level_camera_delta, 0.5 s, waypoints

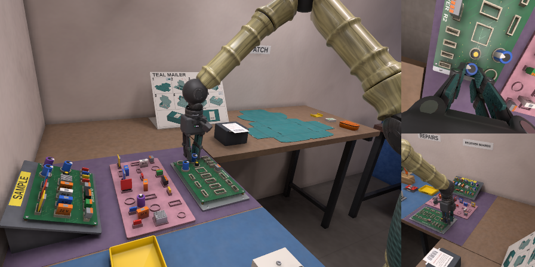R -7 407 826, 0 100 -1, -90 0 -44, 20. Base. Camera 448, 2 37 93, 100 -6 0

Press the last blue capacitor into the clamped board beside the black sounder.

R497496502501501501480 B500500500
